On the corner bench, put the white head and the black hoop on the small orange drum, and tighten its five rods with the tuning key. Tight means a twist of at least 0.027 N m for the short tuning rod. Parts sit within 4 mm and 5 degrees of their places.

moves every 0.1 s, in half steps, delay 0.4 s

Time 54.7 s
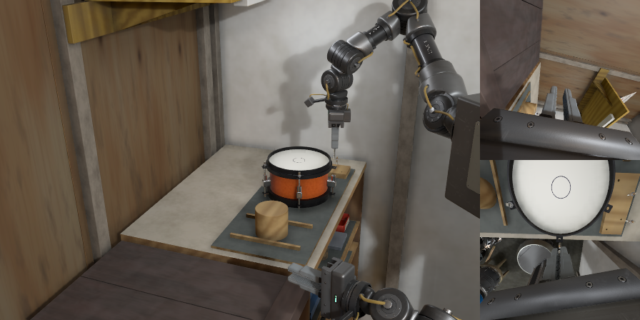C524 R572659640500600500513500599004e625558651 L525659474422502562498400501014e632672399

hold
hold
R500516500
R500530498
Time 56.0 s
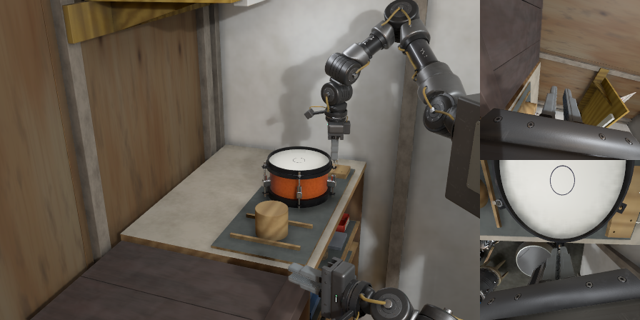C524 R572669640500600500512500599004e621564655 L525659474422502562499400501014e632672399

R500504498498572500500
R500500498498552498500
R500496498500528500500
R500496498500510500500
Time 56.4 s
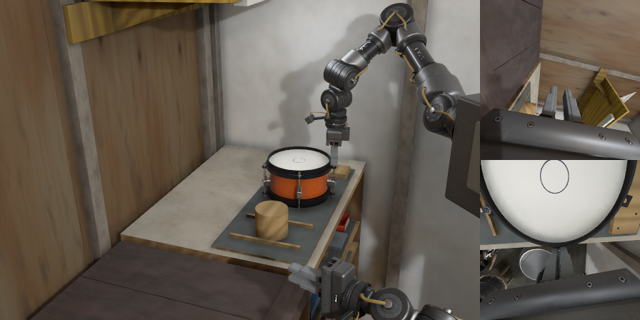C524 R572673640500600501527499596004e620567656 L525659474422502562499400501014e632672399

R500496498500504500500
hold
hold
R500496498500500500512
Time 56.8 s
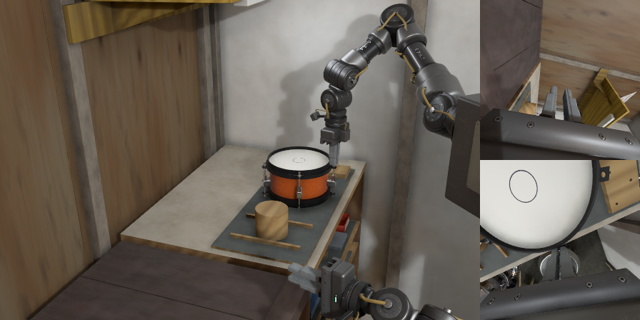C524 R572673640500600500559500581004e620567656 L525659474422502562498400501014e632672399

hold
hold
hold
R502496502
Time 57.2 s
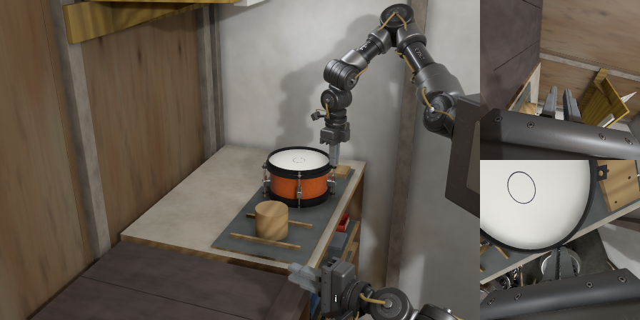C524 R572673640500600500561499580004e620567656 L525659474422502562499400501014e632672399

R500480502500498500500
R499464506500496500504
R497464537500488500500
R491476574500480500500
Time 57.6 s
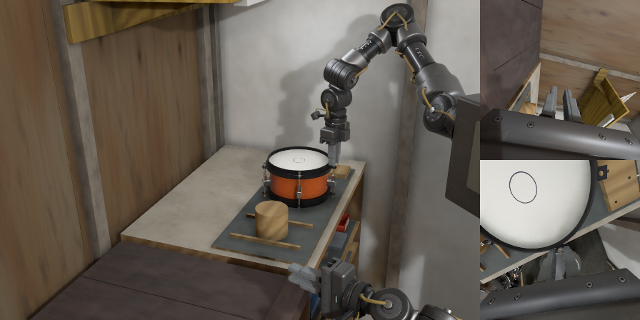C524 R572672639500600500561499580016e620567656 L525659474422502562499400501014e632672399

R487490601500474500500
R486498611500470500500
R484500613500468500500
R484500611500466500500
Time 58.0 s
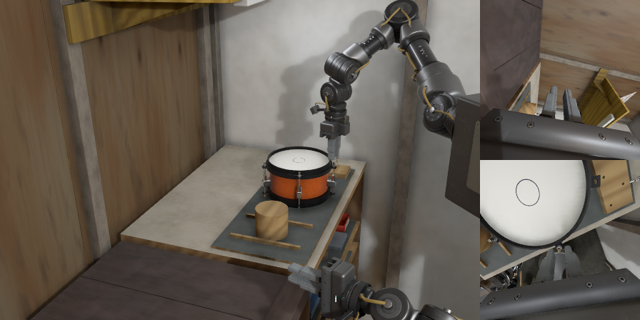C524 R572667642500600500557499582020e622563655 L525659474422502562499400501014e632672399

R486504609502464500500
R486512609502464500500
R487532601502466502500
R488554592500466502500
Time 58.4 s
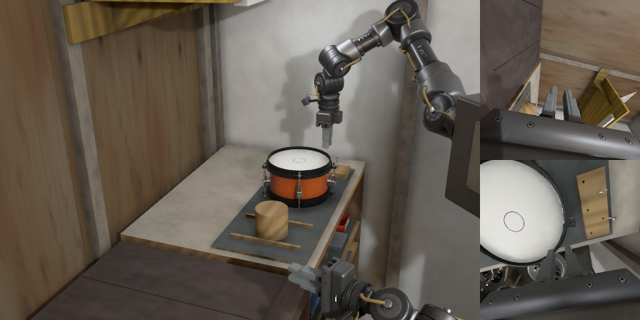C524 R569666664500600500540500592020e623563655 L525659474422502562499400501014e632672399

R489570586500470500500
R488574580502474500500
R491568558502482500500
R496558535502490500500
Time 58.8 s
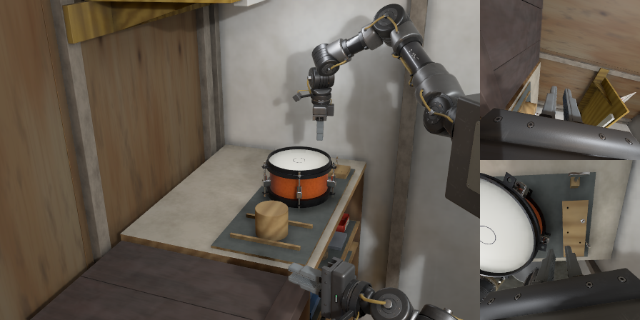C524 R566668686500600500516500599020e615568656 L525659474422502562499400501014e632672399

R500540514
R498522502
R498510498500500502500
hold
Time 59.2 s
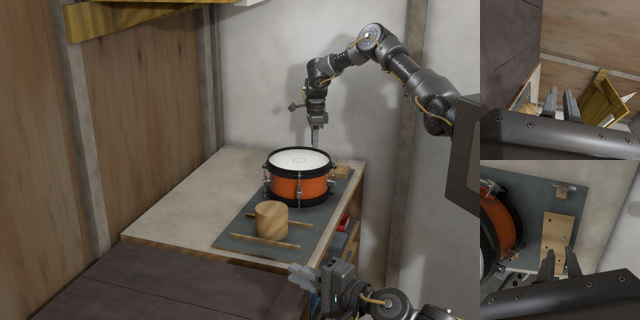C524 R564682701501600500498500600020e605582659 L525659474422502562498400501014e632672399

hold
hold
hold
hold
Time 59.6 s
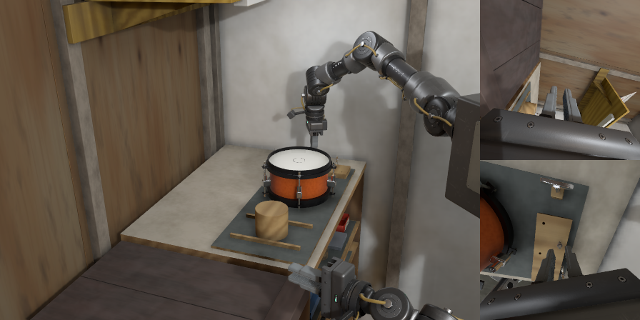C524 R564688703500600500496500600020e603587660 L525659474422502562499400501014e632672399

hold
R502510500500502500500
R502522500500504500500
R500528500
R500524500
R500516500
hold
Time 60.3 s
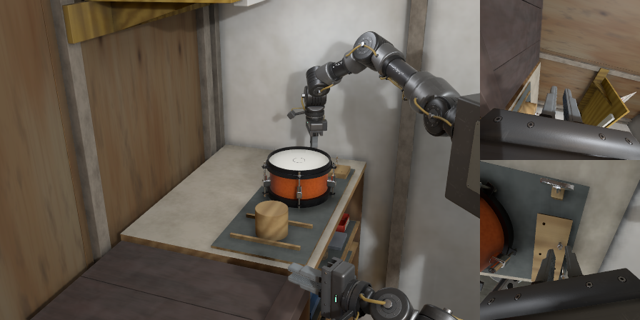C524 R564689703500600500497500600020e603587660 L525659474422502562499400501014e632672399

hold
hold
R500500500500500500480
hold
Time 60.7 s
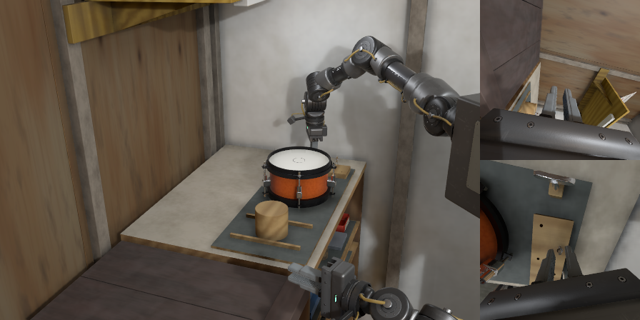C524 R564694703500600500498500600020e603591661 L525659474422502562498400501014e632672399

hold
hold
hold
hold
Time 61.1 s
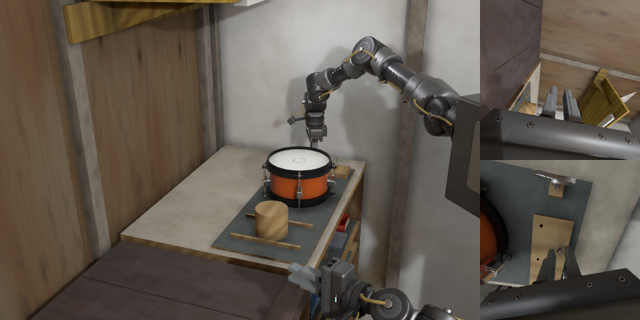C524 R564694703500600500498500600011e602591661 L525659474422502562499400501014e632672399

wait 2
R500486500
R500470500
R500442498
R497422494500502500500
R480408482500514500500
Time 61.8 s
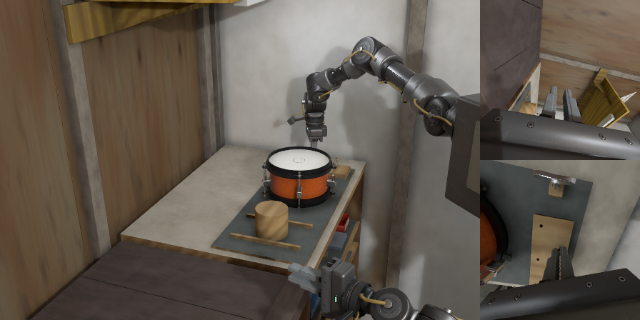C524 R564694703500600500498500600004e602591661 L525659474422502562499400501014e632672399

R461408467500528500500
R446408457500540498500
R441412451500548498500
R437420450500552500500
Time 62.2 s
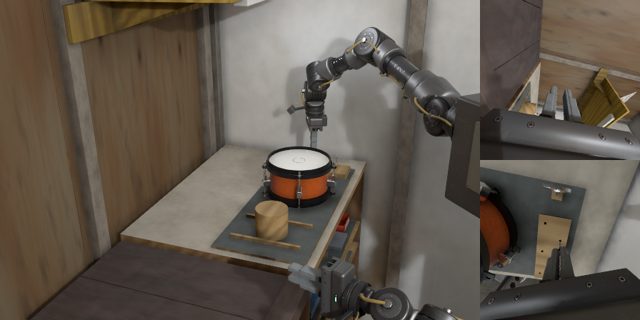C524 R563681703500600500499500600004e604583659 L525659474422502562499400501014e632672399

R433434446498554500500
R424460439498554500500
R417484434500550500500
R422504440500540500500
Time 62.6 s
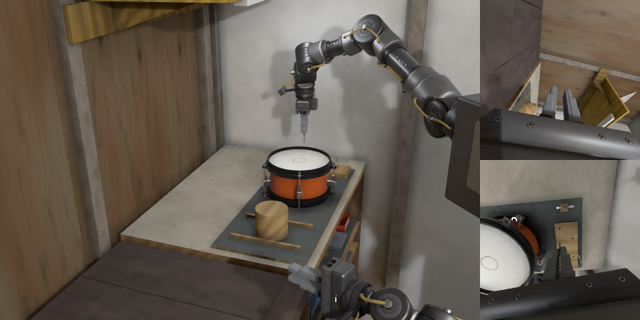C524 R552663694501600501529499596004e600573654 L525659474422502562498400501014e632672399

R435512450500530500500
R462518469498516502500
R484518488
R498514498
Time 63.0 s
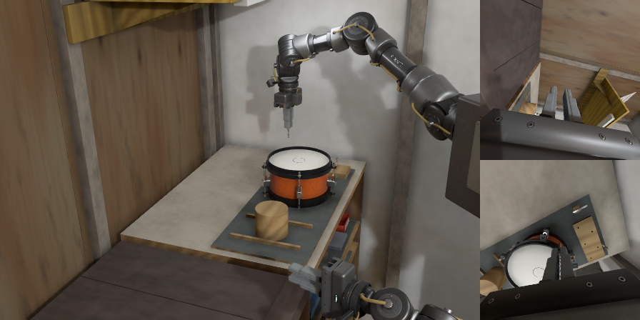C524 R537656681501600501561499579004e591571648 L525659474421502562498400501014e632672399

hold
hold
hold
hold
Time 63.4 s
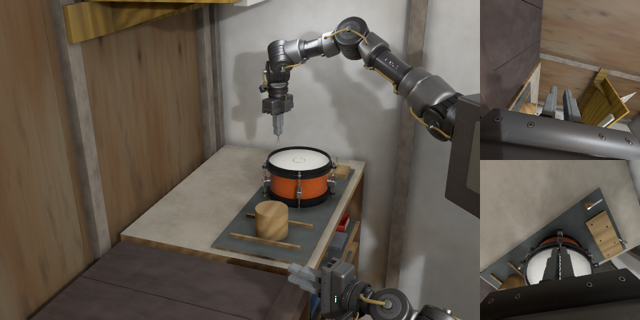C524 R529659676500600500569500573004e584574645 L525659474422502562499400501014e632672399

hold
hold
R500514498502500500500
R500528498
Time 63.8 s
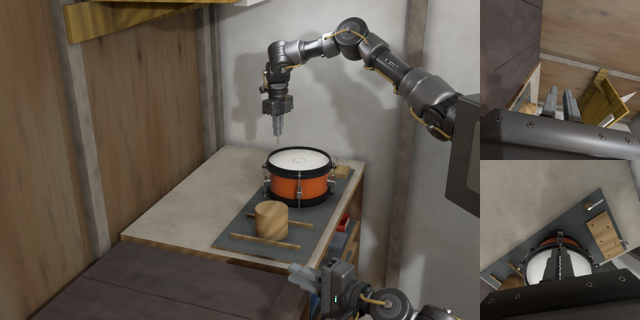C524 R529660676500600500568500573004e584574645 L525659474422502562498400501014e632672399

R502532498
R500528500
R500530500
R500538500
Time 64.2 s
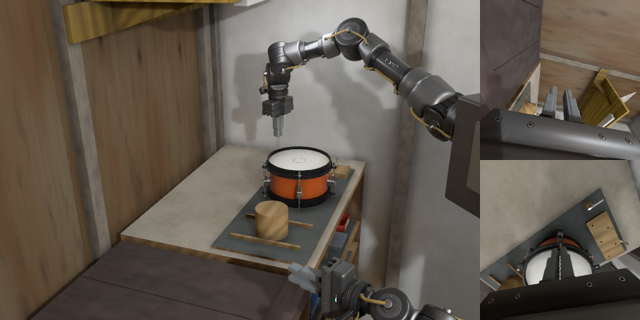C524 R529661676500600500568499573004e584574645 L525659474422502562499400501014e632672399

R500536500
R500528500500504500500
R502518500500522500500
R502508500500544500500
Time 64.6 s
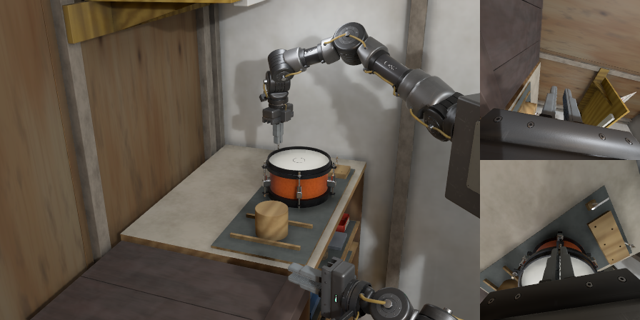C524 R530668676500600500568499573004e584578647 L525659474422502562499400501014e632672399

R500504500500564500500
R500504500500572500500
R500500500500554500500
R500496500500528500500
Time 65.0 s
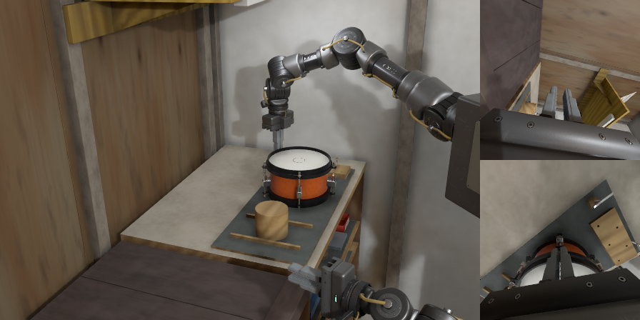C524 R530673676500600501575499566004e584582648 L525659474422502562499400501014e632672399

hold
hold
hold
R500494500500500500512
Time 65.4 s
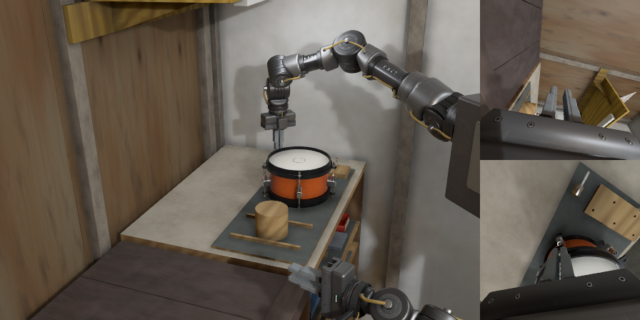C524 R530673676501600500595499531004e584584650 L525659474422502562499400501014e632672399

hold
hold
R502496498
R502488500
R502468502500502500500
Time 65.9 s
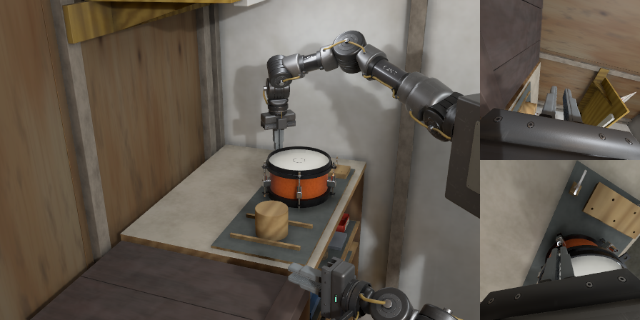C524 R530673676501600500596499529004e584585650 L525659474422502562499400501014e632672399

R523460509500504500504
R559468523500504500500e558474525
R591484537500506500500e583474536
R609494546500508500500e595476536
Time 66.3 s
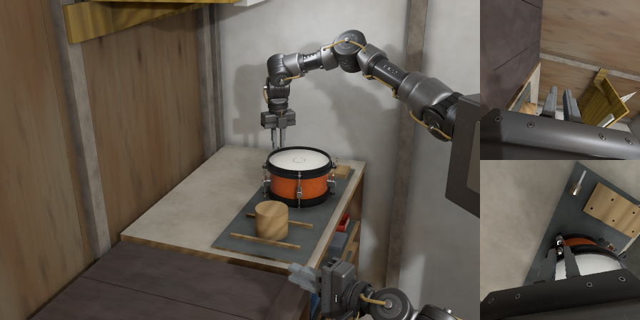C524 R530672676501600500596499529016e584584650 L525659474422502562499400501014e632672399

R613506546500510500500e595484534
R611516544500512500500
R606528543500512498500
R602544543500510498500
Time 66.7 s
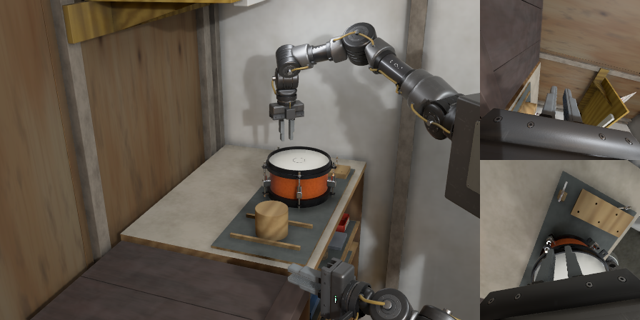C524 R540665680500600501597499526020e594579654 L525659474422502562499400501014e632672399

R600556541500510498500
R598562542500508500500
R587558537500508500500
R566554526
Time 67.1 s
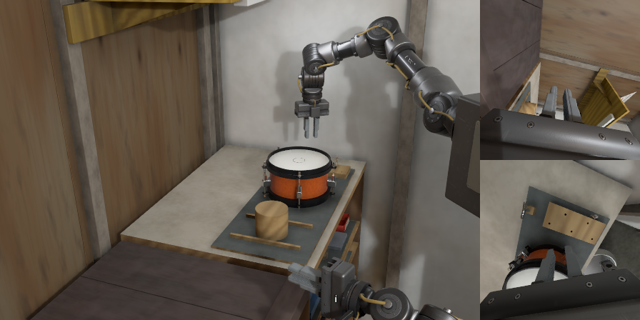C524 R562668689500600500598500518020e613577660 L525659474422502562499400501014e632672399

R540546515
R517534506
R504520503
hold
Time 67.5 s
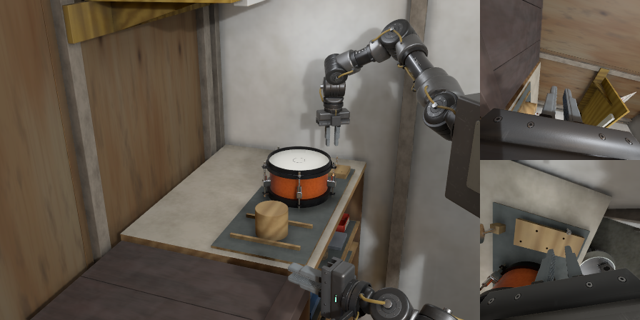C524 R581680698500600500599500512020e625580663 L525659474422502562499400501014e632672399

hold
hold
hold
hold
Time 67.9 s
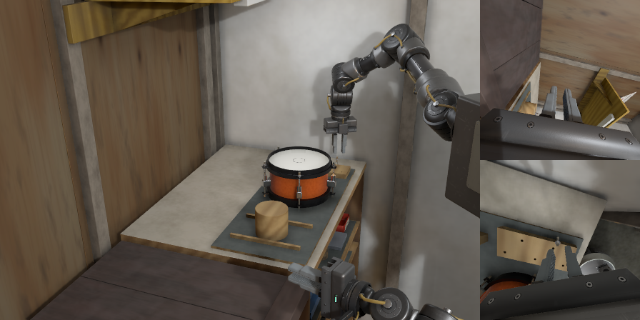C524 R586688700500600500599500512020e627583664 L525659474422502562498400501014e632672399

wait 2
R497510504500496500500
R493520511500494500500
R493528511500494500500
R497526506
R498518500
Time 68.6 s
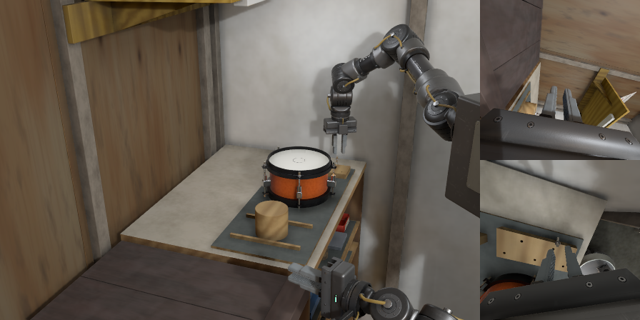C524 R587688700500600500599500512020e627583664 L525659474422502562499400501014e632672399

R502508500
hold
hold
hold
